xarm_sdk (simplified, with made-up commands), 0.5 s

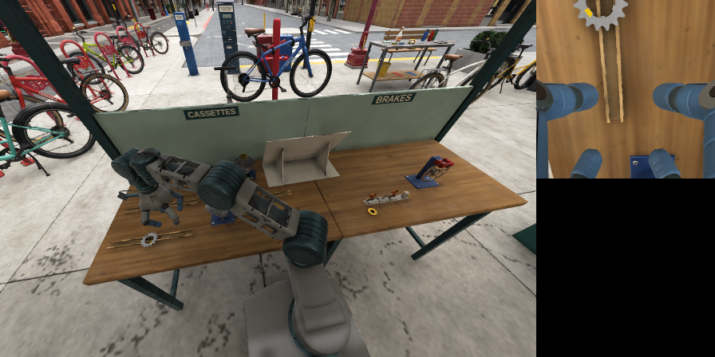R 481 442 126, -1 -1 -100, 66 -75 0, 70, tips 0 -45 157, 45 0 157, 0 44 157, -45 0 158. Base. Head -12 45. Camera 20 146 720, 69 -15 -71, -21 -98 0
arm.set_servo_cartesian([481.2, 441.7, 125.6, 179.8, 0.6, 41.0])
arm.set_gripper_position(370)
arm.move_thumb(0.0, -44.6, 157.4)
arm.move_index(44.6, 0.0, 157.2)
arm.move_middle(0.0, 44.3, 157.4)
arm.move_ring(-44.7, 0.0, 157.5)
base.move(0.0, 0.0, 0.0)
head.move(-12.1, 45.1)

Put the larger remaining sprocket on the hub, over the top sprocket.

arm.set_servo_cartesian([463.4, 538.8, 86.3, 179.8, 0.1, 53.8])
arm.move_thumb(0.0, -44.6, 157.3)
arm.move_index(44.7, 0.0, 157.1)
arm.move_middle(0.0, 44.4, 157.4)
arm.move_ring(-44.4, 0.0, 157.5)
